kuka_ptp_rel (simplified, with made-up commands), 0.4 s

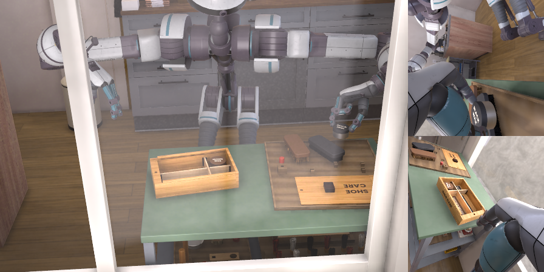R joints 121 72 -60 109 107 -78 -15, 661 -330 206, 0 0 -100, 58 82 0, 119, tips 21 -14 152, 30 130 154, 6 130 155. L joints 145 105 -101 115 139 -76 -125, 515 473 96, 60 -33 -73, 48 88 0, 30, tips 22 -23 153, 22 -93 154, 9 -55 79. Torso joints 285. Camera 2318 293 1002, -87 -15 -47, -15 99 -4

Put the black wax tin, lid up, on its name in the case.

R: PTP_REL {A1 0.02, A2 -0.02, A3 0.00, A4 0.05, A5 -0.03, A6 -0.01, A7 0.07}
L: PTP_REL {A1 -2.68, A2 -4.13, A3 4.47, A4 7.35, A5 -7.83, A6 15.36, A7 23.45}
L: GRIP(15.7)
